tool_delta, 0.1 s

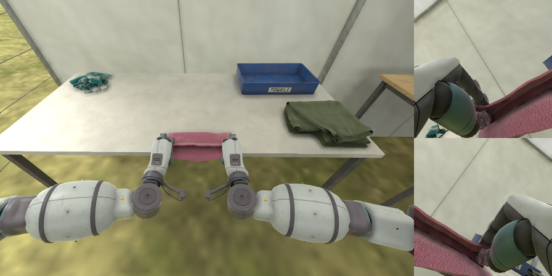R 82 512 455, 1 56 83, 0 -83 56, 0, tips 18 51 153, 26 66 155, 6 63 154. L -150 513 456, 1 57 82, -1 82 -57, 0, tips 22 -50 152, 31 -68 155, 6 -64 153. Base. Head 0 46. Camera 544, 0 72 70, 100 0 0

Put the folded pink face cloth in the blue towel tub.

R500497498500500500500t506526489i503478491m500493497 L499504498500500500500t502480492i499517493m500505497 B500500500 E500500
